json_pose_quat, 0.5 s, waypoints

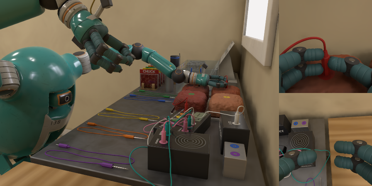R 610 -339 277, 76 1 -65, 1 -100 -1, 22, tips 0 -20 130, 12 19 131, -12 19 131. L 816 360 103, 99 1 -10, 0 -100 -8, 4, tips 0 11 129, 12 -10 130, -12 -10 130. Base. Camera 803 -780 346, -34 90 -26, 94 35 -1
{"right": {"position": [0.610, -0.339, 0.277], "rotation": [0.004, -0.909, -0.001, -0.416], "gripper": 0.022, "thumb": [0.000, -0.020, 0.130], "index": [0.012, 0.019, 0.131], "middle": [-0.012, 0.019, 0.131]}, "left": {"position": [0.816, 0.360, 0.103], "rotation": [0.028, -0.741, 0.025, -0.670], "gripper": 0.004, "thumb": [0.000, 0.011, 0.129], "index": [0.012, -0.010, 0.130], "middle": [-0.012, -0.010, 0.130]}, "base": [0.000, 0.000, 0.000]}

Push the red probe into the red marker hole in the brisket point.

{"right": {"position": [0.611, -0.340, 0.277], "gripper": 0.023, "thumb": [0.000, -0.021, 0.130]}, "left": {"position": [0.818, 0.360, 0.102], "gripper": 0.024, "thumb": [0.000, 0.021, 0.129], "index": [0.012, -0.020, 0.131], "middle": [-0.012, -0.019, 0.131]}, "base": [-0.001, 0.000, 0.000]}
